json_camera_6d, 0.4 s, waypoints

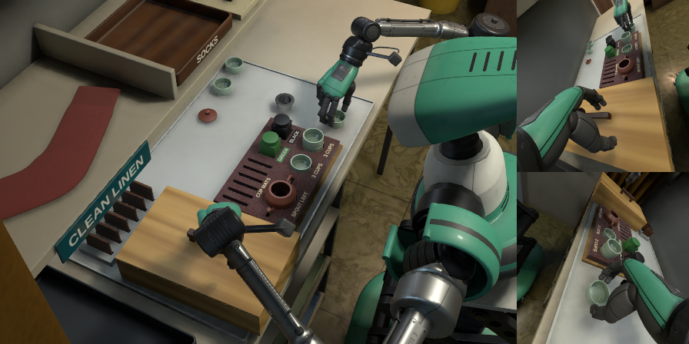R 200 -148 1483, 0 67 75, -67 56 -50, 50, tips 15 14 124, 23 79 126, 6 80 125, -10 40 66, -22 39 60. L -50 137 1084, 0 65 76, 7 76 -65, 62, tips 15 -8 124, 24 -85 126, 6 -85 125, -10 -40 66, -21 -40 59. Base. Camera 1866, 0 -65 -76
{"right": {"position": [0.200, -0.148, 1.483], "rotation": [0.747, 0.496, -0.444, -0.665, 0.557, -0.497], "gripper": 0.050, "thumb": [0.015, 0.014, 0.124], "index": [0.023, 0.079, 0.126], "middle": [0.006, 0.080, 0.125], "ring": [-0.010, 0.040, 0.066], "little": [-0.022, 0.039, 0.060]}, "left": {"position": [-0.050, 0.137, 1.084], "rotation": [0.997, -0.055, 0.049, 0.074, 0.756, -0.650], "gripper": 0.062, "thumb": [0.015, -0.008, 0.124], "index": [0.024, -0.085, 0.126], "middle": [0.006, -0.085, 0.125], "ring": [-0.010, -0.040, 0.066], "little": [-0.021, -0.040, 0.059]}, "base": [0.000, 0.000, 0.000]}

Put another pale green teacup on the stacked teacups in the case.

{"right": {"position": [0.200, -0.148, 1.483], "rotation": [0.747, 0.496, -0.444, -0.665, 0.557, -0.497], "gripper": 0.030, "thumb": [0.015, 0.025, 0.123], "index": [0.024, 0.072, 0.125], "middle": [0.006, 0.073, 0.125], "ring": [-0.010, 0.040, 0.064], "little": [-0.021, 0.039, 0.058]}, "left": {"position": [-0.050, 0.136, 1.084], "rotation": [0.997, -0.056, 0.049, 0.074, 0.756, -0.650], "gripper": 0.062, "thumb": [0.015, -0.008, 0.124], "index": [0.024, -0.085, 0.126], "middle": [0.006, -0.085, 0.125], "ring": [-0.010, -0.040, 0.066], "little": [-0.021, -0.040, 0.059]}, "base": [0.000, 0.000, 0.000]}
